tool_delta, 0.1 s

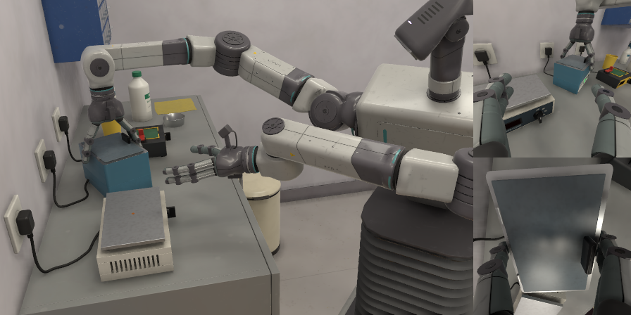R -354 501 1128, 0 100 0, 80 0 60, 126, tips 0 -75 146, 12 74 147, -12 74 147. L -136 454 944, -94 14 30, 30 0 95, 125, tips 0 72 146, 12 -70 147, -12 -70 147. Camera 609, -2 43 90, 100 4 0

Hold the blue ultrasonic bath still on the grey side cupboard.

R500500500500500500494t500508500i500492500m500492500 L500500500500500500499t500500500i500500500m500500500
